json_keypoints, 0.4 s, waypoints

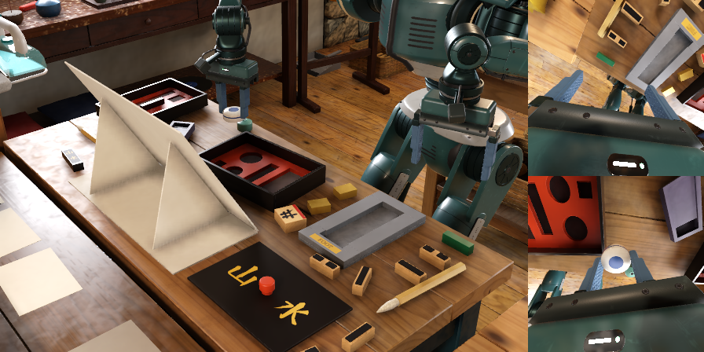R 461 -174 93, 0 0 -100, 48 -88 0, 47. L 333 370 170, 0 0 -100, 47 -88 0, 110. Base. Camera 1111 1068 745, -43 -74 -51, -86 52 -2
{"right": {"points": [461.0, -173.3, 212.9, 444.9, -144.3, 92.8, 477.1, -203.4, 93.1]}, "left": {"points": [332.4, 369.0, 289.9, 363.5, 312.2, 169.8, 302.4, 426.9, 170.0]}, "base": [0.0, 0.0, 0.000]}

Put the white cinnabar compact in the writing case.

{"right": {"points": [471.1, -87.0, 199.6, 457.6, -62.0, 79.5, 485.1, -112.4, 79.7]}, "left": {"points": [332.3, 369.2, 289.9, 363.5, 312.3, 169.9, 302.4, 427.0, 170.0]}, "base": [-0.1, 0.1, 0.000]}
